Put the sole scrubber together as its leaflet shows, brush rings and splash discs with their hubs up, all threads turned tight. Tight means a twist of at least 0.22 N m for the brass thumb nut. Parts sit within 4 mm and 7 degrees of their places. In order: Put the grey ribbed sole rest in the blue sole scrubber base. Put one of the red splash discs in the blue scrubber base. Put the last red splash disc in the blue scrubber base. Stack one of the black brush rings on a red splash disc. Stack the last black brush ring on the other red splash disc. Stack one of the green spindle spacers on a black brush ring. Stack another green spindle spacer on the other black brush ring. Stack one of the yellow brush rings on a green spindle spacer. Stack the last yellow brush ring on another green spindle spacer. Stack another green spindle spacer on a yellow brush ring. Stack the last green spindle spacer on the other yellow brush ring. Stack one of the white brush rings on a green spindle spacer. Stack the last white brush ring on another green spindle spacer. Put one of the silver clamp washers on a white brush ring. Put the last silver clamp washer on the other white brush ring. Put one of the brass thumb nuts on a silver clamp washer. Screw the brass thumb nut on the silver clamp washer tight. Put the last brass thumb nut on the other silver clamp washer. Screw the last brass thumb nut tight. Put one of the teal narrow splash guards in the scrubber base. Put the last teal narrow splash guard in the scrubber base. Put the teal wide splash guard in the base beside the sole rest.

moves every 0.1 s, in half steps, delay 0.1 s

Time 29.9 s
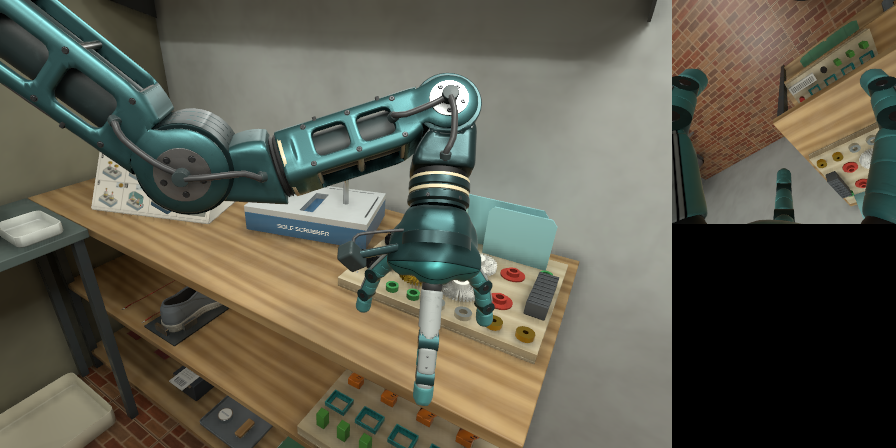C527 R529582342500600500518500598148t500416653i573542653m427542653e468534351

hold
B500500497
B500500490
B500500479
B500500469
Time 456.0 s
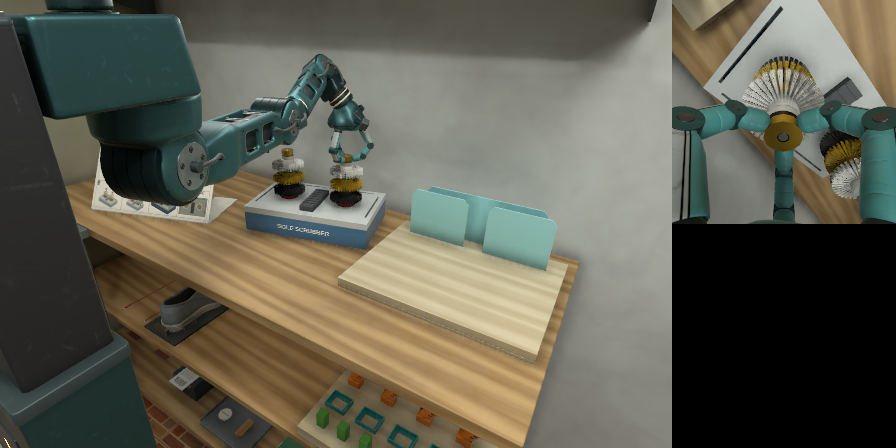C527 R512590521500600500400500500030t500476636i520511636m479512636e474553461

R501500498500426500500t500498499i501501499
R500500500500420500500t500498500m498501500
R500502500499418502500t500499500
R501502498499422502500t500503501i500500501m501500501
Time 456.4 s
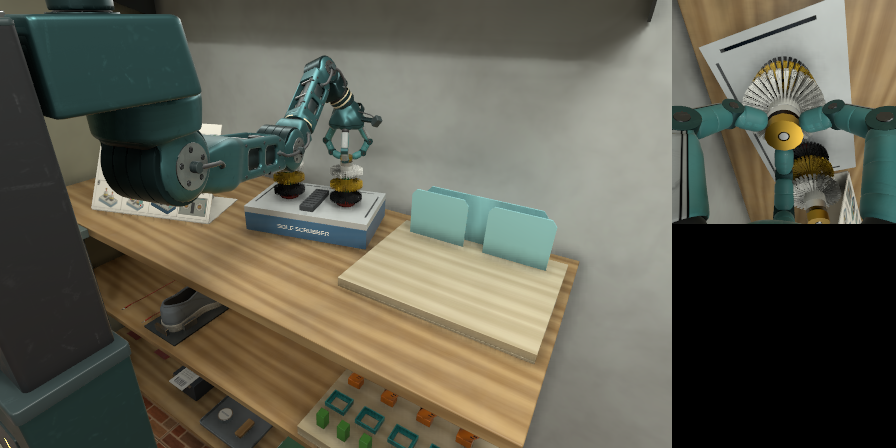C527 R512590521500600500416500446034t500474636i521512635m477513635e477566457

R501500498500448500500t500504501i498499502m503498501
R500500500500478500500
Rt500501499i499499499m501499499
Rt500504497i494497496m506497496
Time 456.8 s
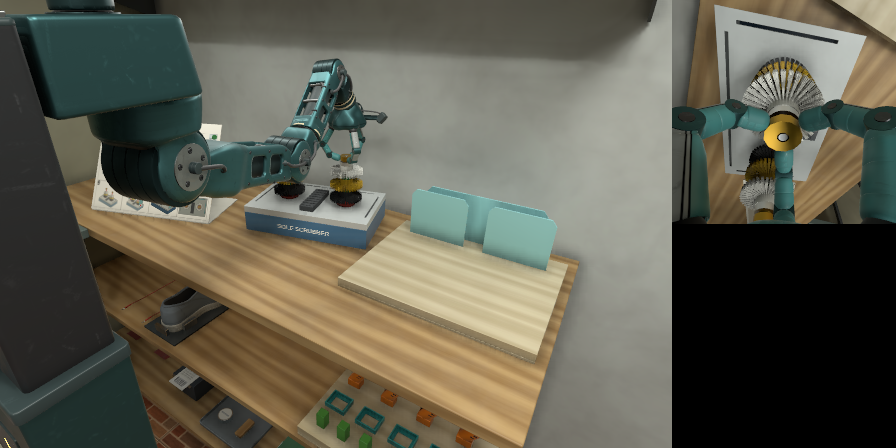C527 R512590521500600500437500422031t500477637i520512637m479512637e479568456

Rt500506496i492495494m508495494
Ri493496496m507496496
Rm507496497
Rm506496497
R501498498500504500500t500505498
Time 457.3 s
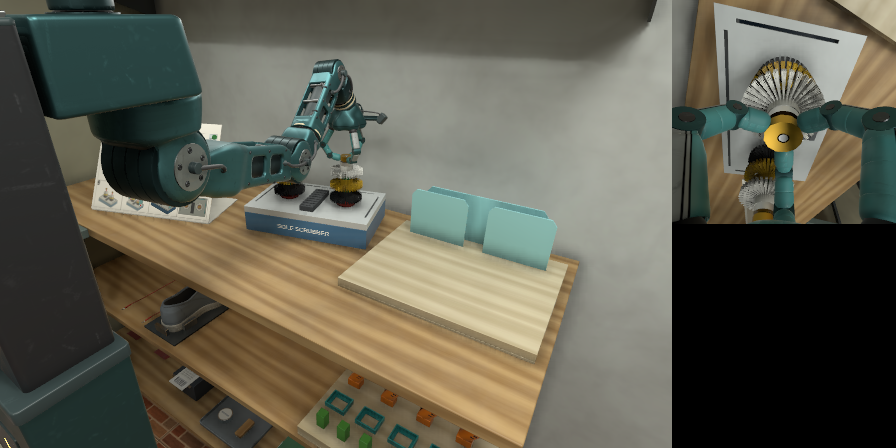C527 R512590521500600500437500422028t500478636i519511635m480512635e479568456

R501500498500532500500m505497497
R500500500500564500500i495497498m505497498
R498500499500578500500t500504498
R500498500501582498500
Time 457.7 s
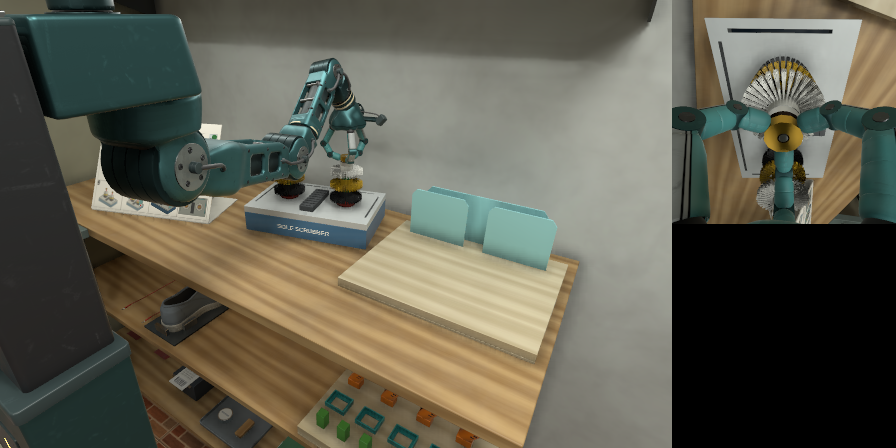C527 R512590521499600500416499446029t500478636i519511635m480512635e476564458

R500500500499580497500t500505498m506497497
R500500500500576500500i495497497
R500500500500554500500t500502499i497498499m503498499
R500500500501524498500t500499500i499500500m499500500
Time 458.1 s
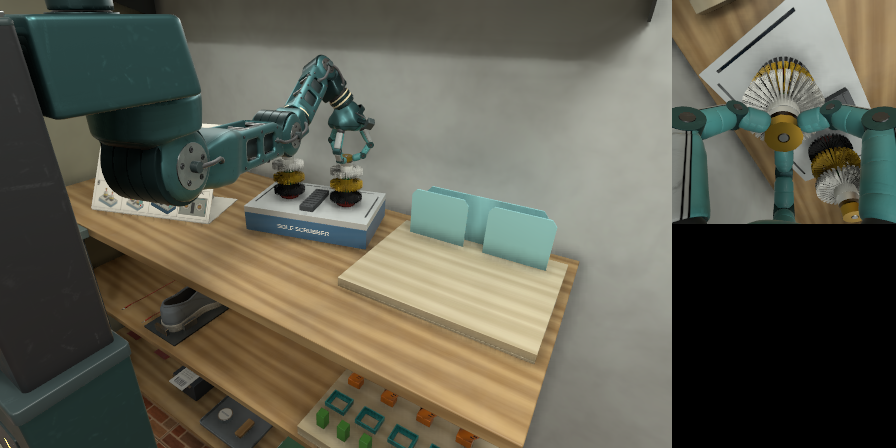C527 R512590521500600500400500501028t500478636i519511636m480512636e474550461

R500500500500486500500i501501500
R500500500500452500500t500498500i502501500m498501500
R500500500500432500500t500498500i502501500m498501500
R500500500500424500500t500497500i502501500
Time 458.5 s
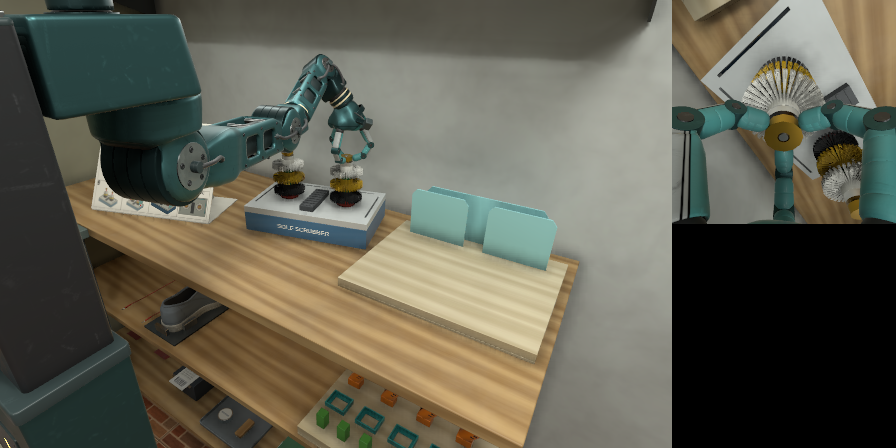C527 R512590521500600500401500483032t500476636i521512636m478513636e475559460

R501500498500420500500
R501500498500418500500
R502500501500430500500t500504500i497498500m504498500
R502500501500460500500t500504499i497498499m503498499
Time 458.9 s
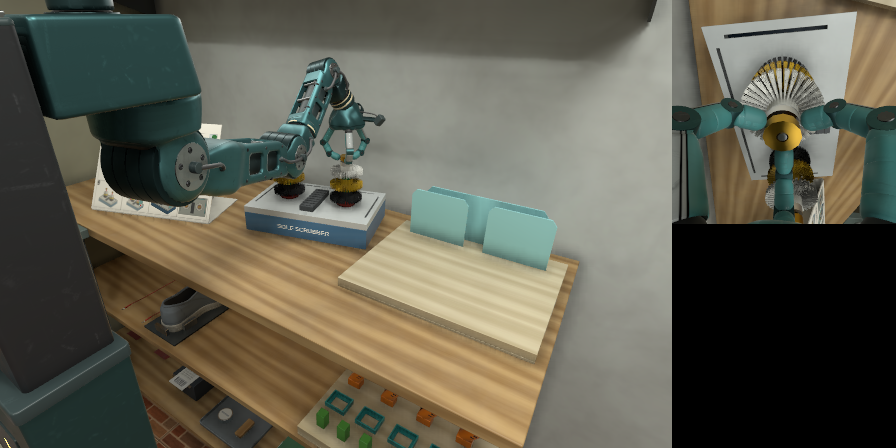C527 R512590521501600500429500430036t500474636i522513636m477513636e478567456

R500500500499500502500t500502500i499500500m501500500
R501500498499542502500t500501499i499499499m502499499
R501500498500572500500t500504498i495497497m506496497
R500500500501582498500t500507496i490494494m511494494
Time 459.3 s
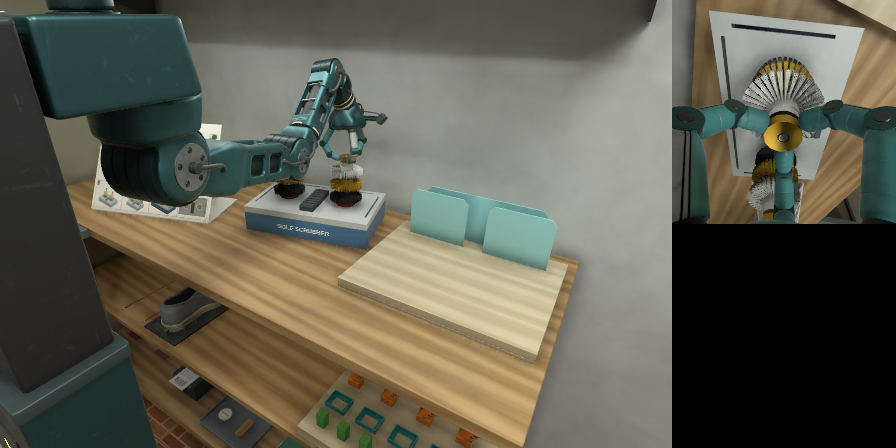C527 R512590521500600499421499438031t500476636i520512636m478513636e477565458

R500498500501582498500t500508496i489494494m512493493
R500498500501578498500t500508496i489494494
R500498500500568500500t500505498i493496496m507496496
R500498500500542500500t500501499i498499499m502499499
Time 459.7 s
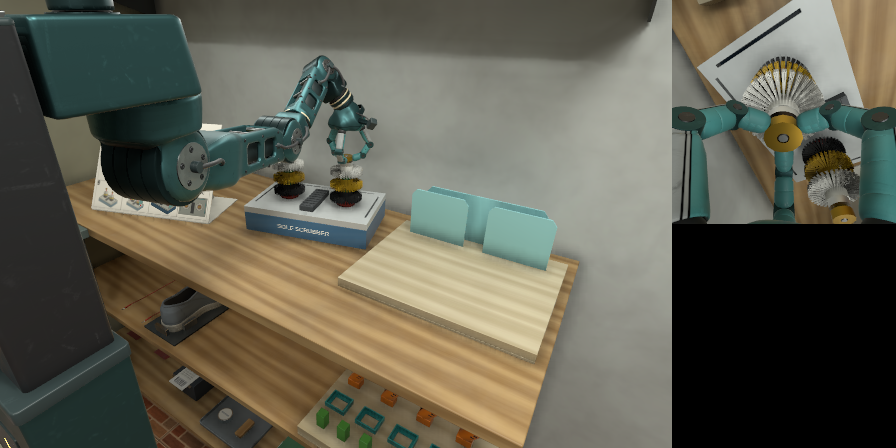C527 R512591521500600500400500494028t500478635i519511635m480511635e474552461

R500498500500510500500t500499500i501500500m499500500
R500498500500472500500t500498500i501501500m499501500
R502500501500444500500t500498500i502501500m498501500
R500500500500430500500t500498500
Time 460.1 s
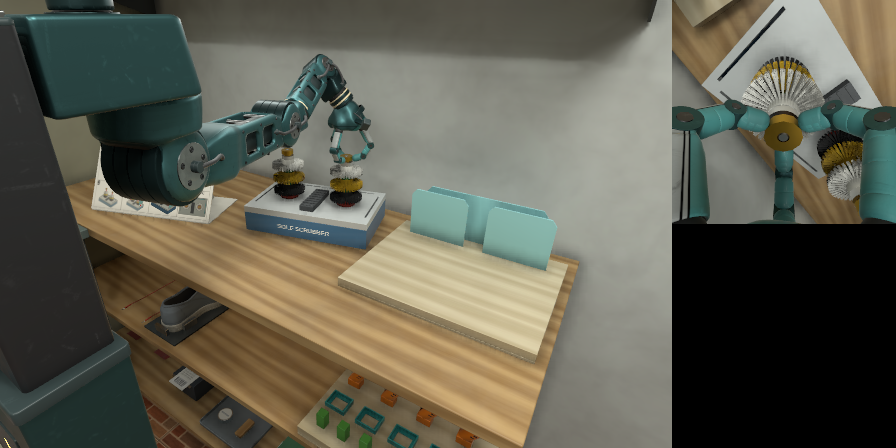C527 R512590521500600500400500491032t500476636i521512636m479512636e475557460

R501500498500422500500
R501500498500418500500i501501500
R501500498500418500500t500502501i500500501
R500500500500440500500t500505501i497498501m504498501
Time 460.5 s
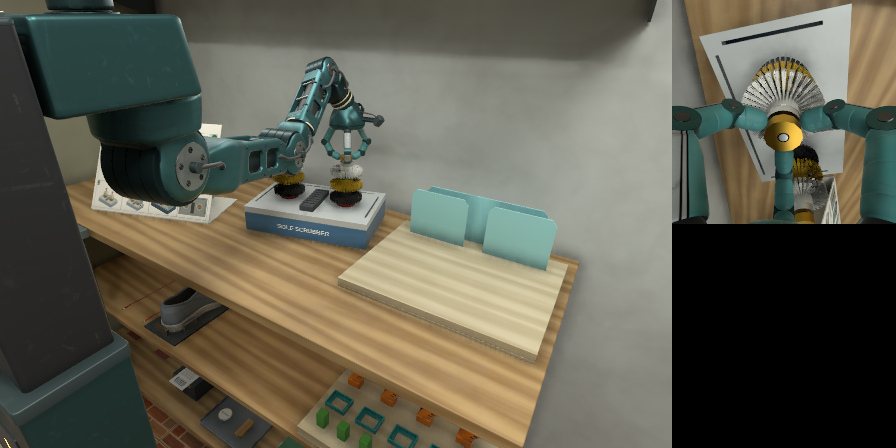C527 R512590521500600499423500436034t500474636i522513636m478513636e478567457

R502500501502474501500
R500500500501494503500t500499500i496498500
R501502498499498502500t500500499i499499499m502499499
Rt500506496i492496495m509495494
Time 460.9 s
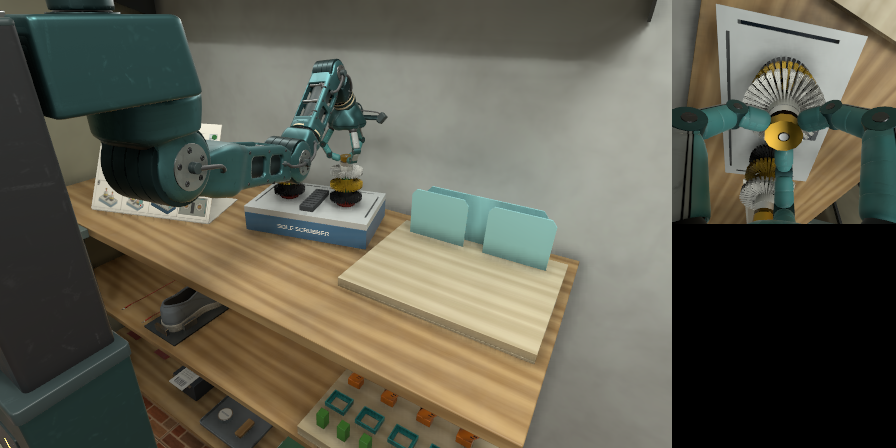C527 R512590521500600500437500422030t500476637i519511637m479512638e479568456

Rt500512493i487492490m515491489
R500500500t500514492i484491488m518490487
Rt500509495i490494493m512493492
Ri490494494
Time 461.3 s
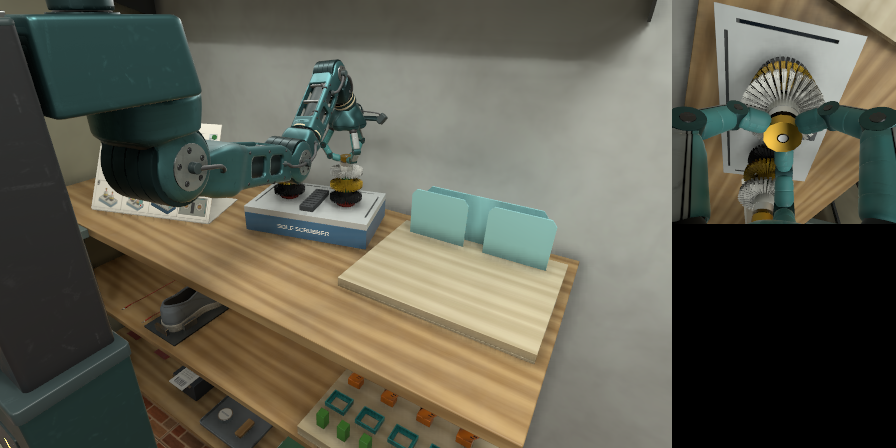C527 R512591521500600500437500422027t500478636i518510635m480511636e479568456

Rm512493492
R500498500500512500500
R500498500500544500500
R500498500500572500500m513492492
R500498500500582500500m512492492
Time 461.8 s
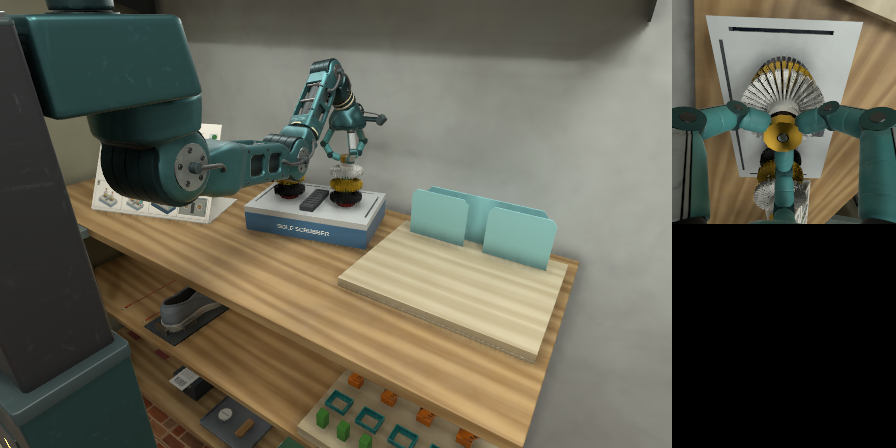C527 R512591521500600500417500444027t500478636i518510635m480511636e477565457

R500498500499580497500m513492492
R500498500499572497500m512492492
R500498500500566500500t500510495i489493493m513491491
R502498501500550500500t500505498i494496497m507495496
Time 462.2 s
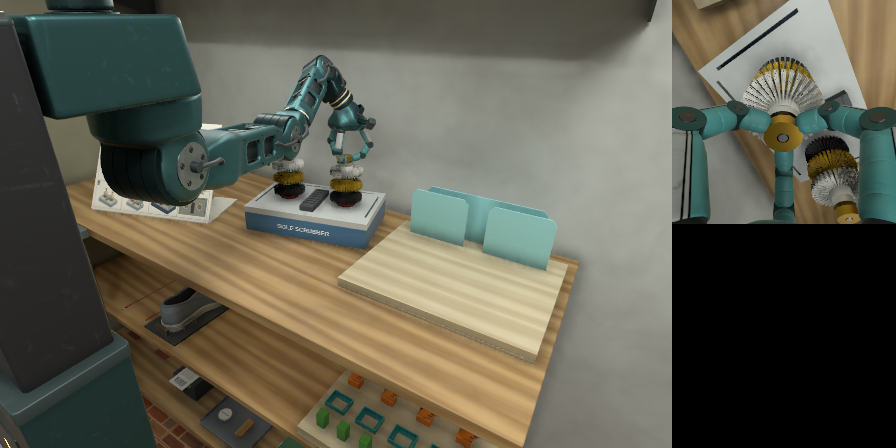C527 R512591521500600500400500497027t500478636i518510635m480512636e474553461

R502498501500524500500t500500499i499500500m501500500
Rt500499500i501500500m499500500
Rt500498499i501501499m499501499
Rt500498500i501501499m499501499
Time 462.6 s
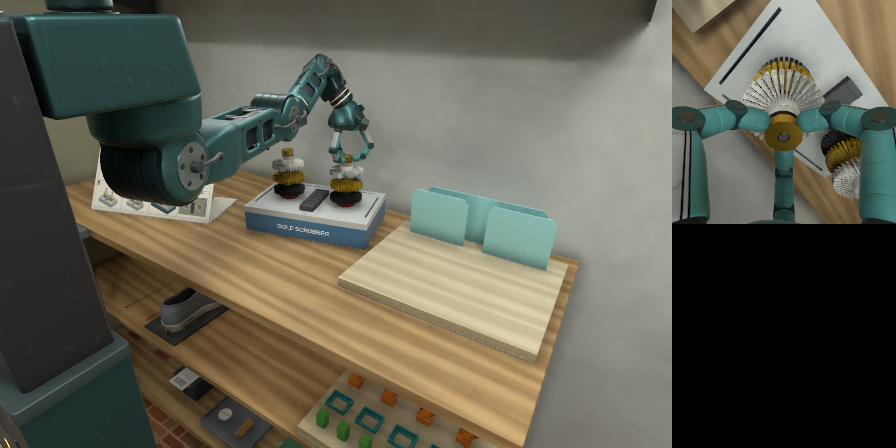C527 R512590521500600500400500507031t500477636i520511636m478513637e474547461

Rt500497500i502501499m498501499
hold
hold
Rt500499500i502501500
hold
